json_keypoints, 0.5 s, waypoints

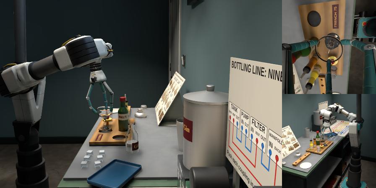R 402 16 146, 16 -3 -99, -83 54 -15, 76, tips 0 -44 199, 38 22 199, -39 22 199. Base. Camera 615 -1276 481, -2 98 -19, 100 2 -2
{"arm": {"points": [382.7, 19.3, 264.3, 441.7, -9.9, 153.2, 362.4, 42.2, 138.8], "thumb": [0.0, -44.1, 198.9], "index": [38.4, 22.5, 199.1], "middle": [-38.7, 22.0, 199.2]}, "base": [0.0, 0.0, 0.000]}

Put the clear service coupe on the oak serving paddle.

{"arm": {"points": [384.7, 19.2, 260.0, 437.5, -6.0, 147.7, 370.7, 37.9, 135.5], "thumb": [0.0, -26.3, 195.9], "index": [14.9, 7.5, 194.2], "middle": [-16.3, 6.5, 194.2]}, "base": [-0.1, -0.2, 0.000]}
